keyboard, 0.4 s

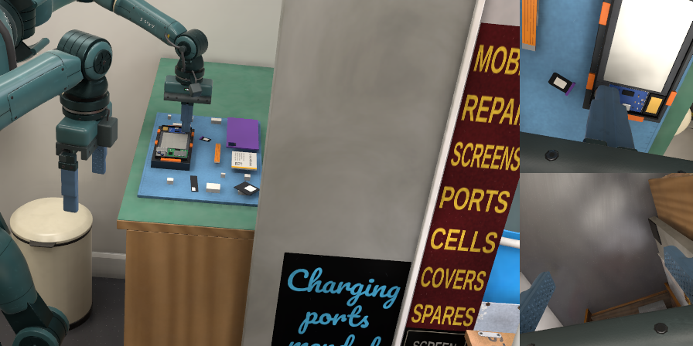R -204 618 1033, 0 100 0, 16 0 99, 110. L -94 835 1708, 0 100 0, -100 0 -1, 0. Base. Camera 880, 5 48 87, 99 -10 0

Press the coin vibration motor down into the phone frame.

L> d1 r2
